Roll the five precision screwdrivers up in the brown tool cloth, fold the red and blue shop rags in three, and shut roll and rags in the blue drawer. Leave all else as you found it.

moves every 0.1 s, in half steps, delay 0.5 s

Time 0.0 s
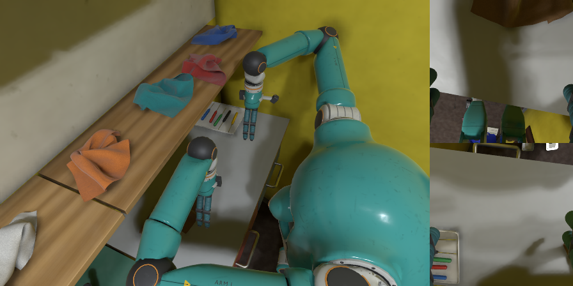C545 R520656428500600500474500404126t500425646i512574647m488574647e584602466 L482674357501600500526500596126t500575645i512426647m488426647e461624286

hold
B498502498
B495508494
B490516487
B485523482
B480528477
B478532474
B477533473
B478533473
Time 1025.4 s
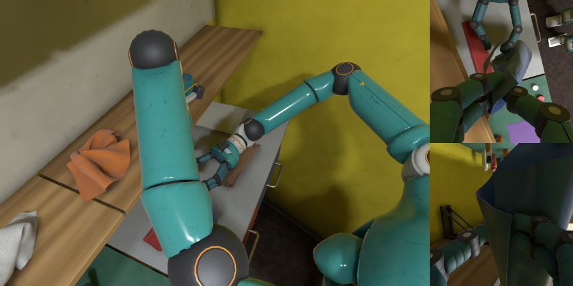C545 R474647358426519435566500425022t500480645i512519647m488519647e584606412 L472602347501599510569507428000t500504646i512496647m488494647e491577276

hold
R498500498t500505500i500495500m500495500
Rt500505500i500495500m500495500
Rt500505500i500495500m500495500
R500502498t500505500i500495500m500495500
Rt500505500i500495500m500494500
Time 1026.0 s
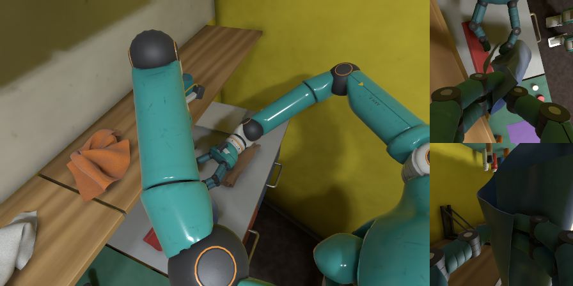C545 R473647358426519435566500425017t500482645i512517647m488517647e583606412 L472602347501599510569507428000t500504646i512496647m488494647e491577276

R498500498t500505500i500495500m500494500
Rt500505500i500495500m500494500
Rt500505500i500494500m500494500
Rt500506499i500493499m500494499
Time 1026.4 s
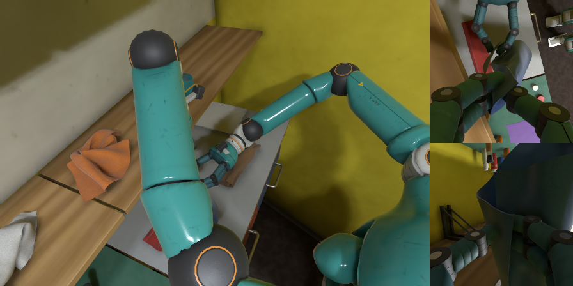C545 R473647358426519435566500425005t500489645i512511647m488511647e583606412 L472602347501599510569507428000t500504646i512496647m488494647e491577276

Rt500505498i500495498m500494498
Rt500511495i500490496m500490496
Rt500516492i500487493m500486493
Rt500517492m500486493
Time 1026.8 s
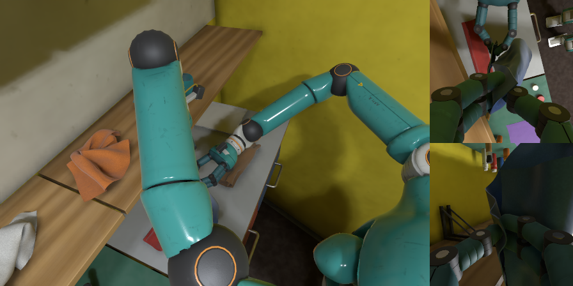C545 R473647357426519435566500425000t500493646i512507648m488506648e583606412 L472602347501599510569507428000t500504646i512496647m488494647e491577276

Rt500516492i500487494
hold
hold
hold
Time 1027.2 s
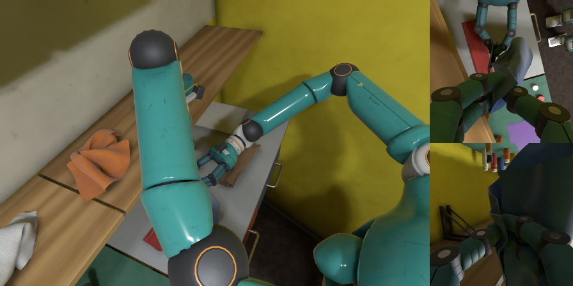C545 R473647357426519435566500425000t500493647i512505648m488505648e583606412 L472602347501599510569507428000t500504646i512496647m488494647e491577276

hold
hold
hold
R504500503502502500500 L500500498500492498500
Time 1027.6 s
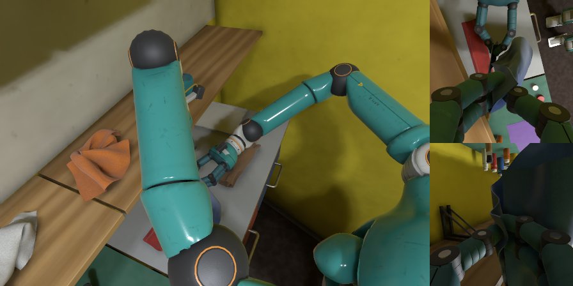C545 R473647357426519435566500425000t500494646i512505648m488504648e583606412 L472602347501599510569507428000t500504646i512496647m488494647e491577276

R506498503506504499500 L501502496500484498500
R507498505510508500500 L499504494501474496500e494496487
R509498506512508500500 L501504494501468496500
R509498506512508498500 L501504494501466496500e497488481
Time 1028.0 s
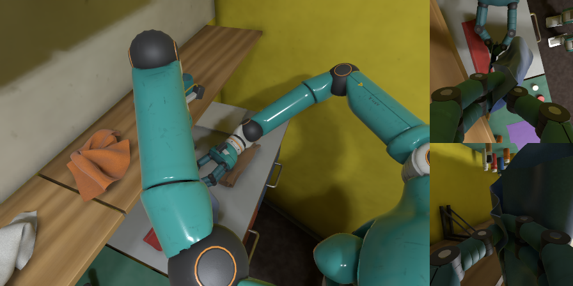C545 R473647357426519435566500425000t500494646i512505648m488504648e583606412 L472602347501599510569507428000t500504646i512496647m488494647e491577276

R509498506512510498500 L501508494501466496500
R509498506512510498500 L501506492503466494500
R509500506512510498500 L501506494503466494500
R509496507514508500500 L499504494501466496500
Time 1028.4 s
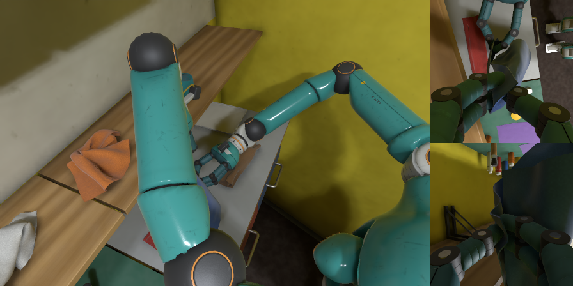C545 R474647358424523439563504422000t500494646i512505648m488504648e584605412 L472603346502599511579505439000t500504646i512496647m488495647e490577275

R509496507514508500500 L501504494501466496500
R509498506512510498500 L501504494501466494500
R510498504512510498500 L501506492501466494500
R507498505512510500500 L501506492501464496500
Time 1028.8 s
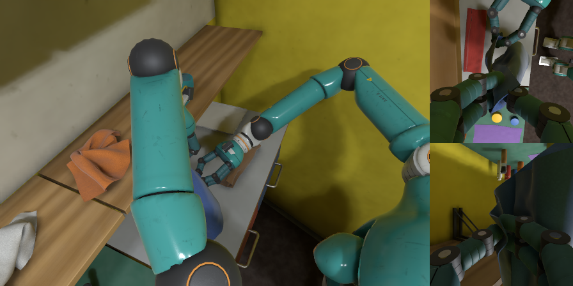C545 R476646360420529447558510419000t500494646i512505648m488504648e588603413 L473604344502599512592503460000t500504646i512495647m488495647e488576271

R507498505512508500500 L499504494501466496500
R509500506512508498500 L501504494501466496500
R509498507514510498500 L501506492503466496500
R509498506514510498500 L501504492503466494500
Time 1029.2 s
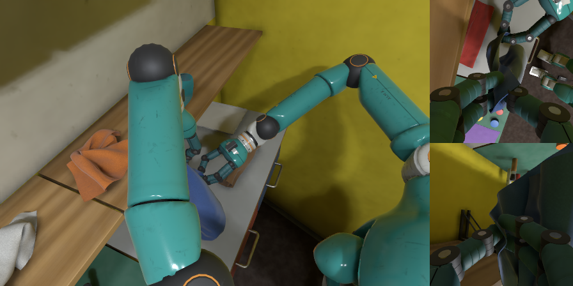C545 R478646361417534456552518417000t500494646i512505648m488504648e591601413 L473605343503599513599499485000t500504646i512494647m488496647e486576268

R510498504512508498500e506494499 L501504494501466494500
R510498504513504496500e503484496 L501508492501466496500
R512498504513502492500e499468492 L501510492503466496500
R510498504514502490500 L502512490505464497500
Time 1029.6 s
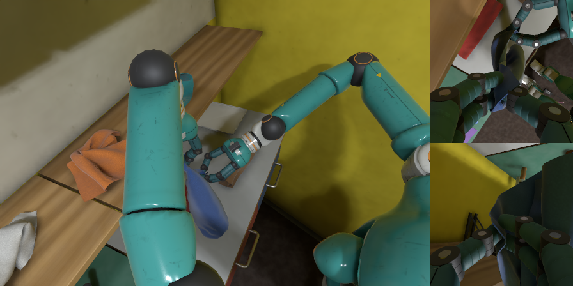C545 R479646363415539465547526415000t500494646i512505648m488504648e593600413 L473607342502599514599497511000t500504646i512494647m488496647e485576265

R510494502513502492500 L502510488505464497500
R510496502513502492500 L502512490503466496500
R510496502513500492500 L501512492503466496500
R510496502513500492500 L503510492505466497500
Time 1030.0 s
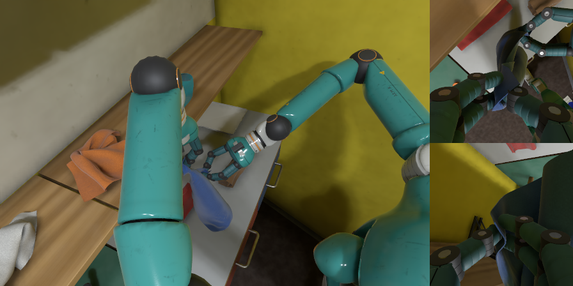C545 R481645364414543473543534416000t500494646i512505648m488504648e595597413 L473608340501599516593493535000t500504646i512494647m488496647e483576262

R510496502513502492500 L504510490505466497500e498492477
R510496502514502490500 L502510490503466496500
R510496502514502490500 L502510490503466496500
R510498502513500492500 L502512490505466497500
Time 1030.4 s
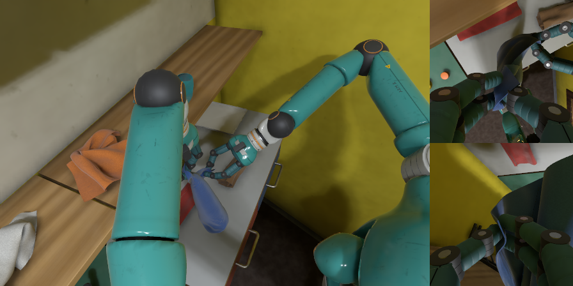C545 R484644365417551479544539419000t500494646i512505648m488504648e594590411 L474611338499598518581490558000t500503646i512494647m488496647e481576257

R510498502513500492500 L502512490505466497500
R510496502515502492500 L502510490503464496500e494504487
R512496502515502492500 L504510490503464496500
R512496502513502492500 L504512490505466497500
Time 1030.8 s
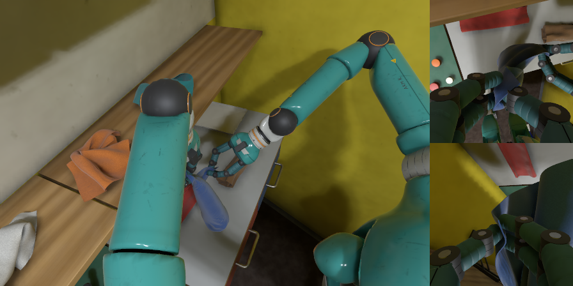C545 R486643365420558485546544423000t500494646i512505648m488504648e594583408 L474613336496598520563487576000t500503646i512494647m488496647e481575253

R510494504513502492500 L502508490505466497500
R510496502514502490500 L502510490503466496500
R510498502514500490500e491474482 L503512492503466496500
R510498502513500492500 L504514490505466497500
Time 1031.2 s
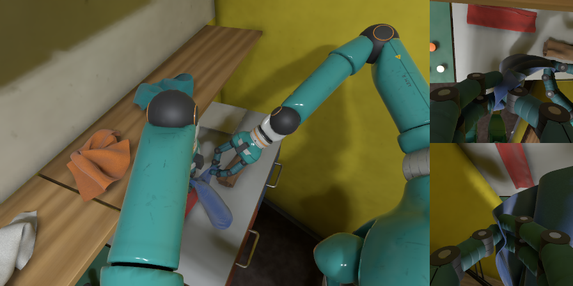C545 R488643366423564492548550428000t500494646i512505648m488504648e593578406 L474615334493597521541483590000t500503646i512493647m488496647e480575249

R510496502513502492500 L506516489506466499500
R510496502513502492500 L508516489508466499500
R512496502511500492500 L510518489509466497500
R512496502510496489500 L508520487507466497500
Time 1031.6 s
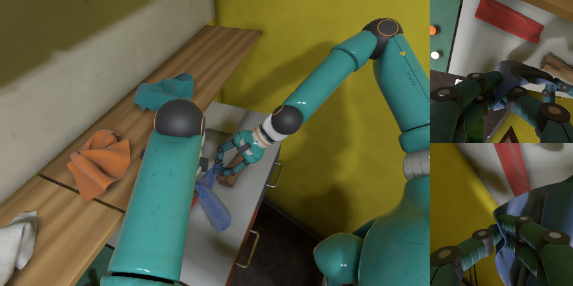C545 R491642366428569500551553432000t500494646i512505647m488504648e592573403 L475618332490597522517480597000t500503646i512493647m488496647e479575246

R512496500506494487500 L508520487507466497500
R512496500506492487500 L510518489509466497500
R512494498506492487500 L510518489509466497500
R512494498504492488500 L510518487508466499500e504492488
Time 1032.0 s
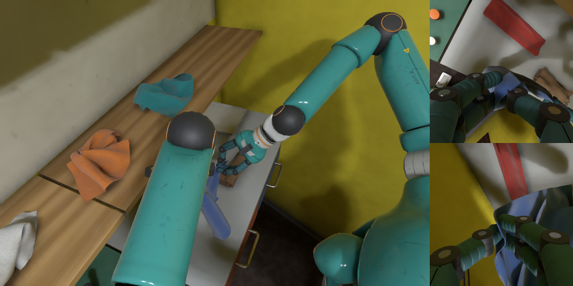C545 R493641367432573507554557438000t500494646i512504647m488504648e591569400 L476621330485596524492475597000t500503646i512493647m488497647e479574243

R514494498504492488500 L508520487508466499500e506490489
R514494500504492486500 L510518487509466497500
R512496500504492486500 L510520489507468497500
R512496500504492486500 L508520489507466497500
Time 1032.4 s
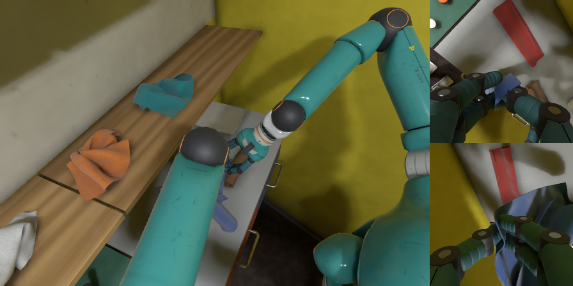C545 R496641367438578508562555443000t500494646i512504647m488504648e591566398 L478625327481595525468470590000t500503646i512493647m488497647e478574240

R514494500506490489500 L508520489509466497500
R514494498506490489500 L510518487509466497500
R514494500504492486500 L510518487508466499500
R512494500504492486500e497492493 L510518489508466499500
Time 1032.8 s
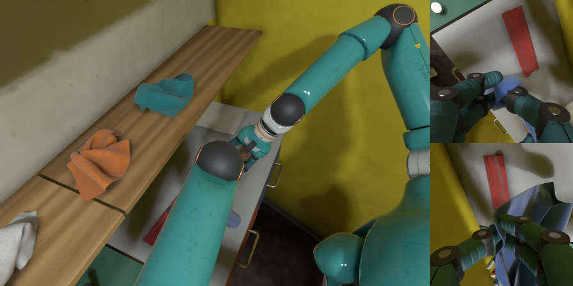C545 R499639367445584507570550449000t500494646i512504647m488504648e592564397 L480629325476594525446466577000t500503646i512493647m488496647e479573237

R512496500504492488500e497490491 L508520489507468497500
R510498500504494490500 L507516491505474497500e503494505
R508496499503496492500 L505508495504482499500
L503504496502490500500
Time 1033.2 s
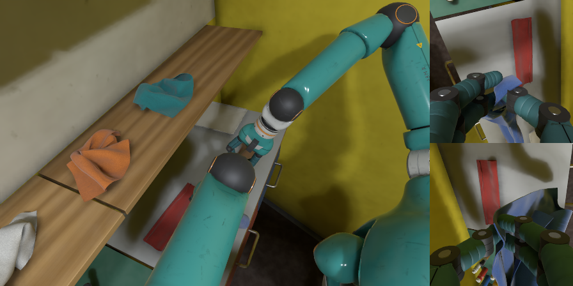C545 R502638366453588507578545456000t500494646i512504647m488504648e592563396 L482633322471593523429463559000t500503646i512493647m488496647e479573237

L500504498
hold
hold
hold
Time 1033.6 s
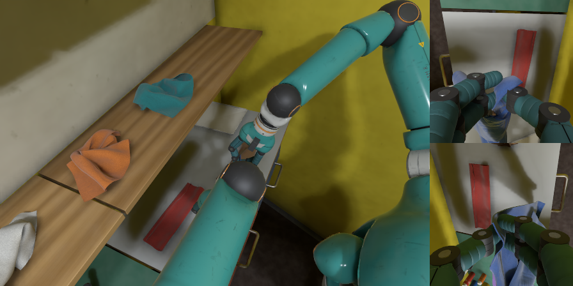C545 R504638366460591507583540461000t500494646i512504647m488504648e592561395 L483637320467592521417461541000t500503646i512493647m488496647e480572238

hold
hold
hold
hold
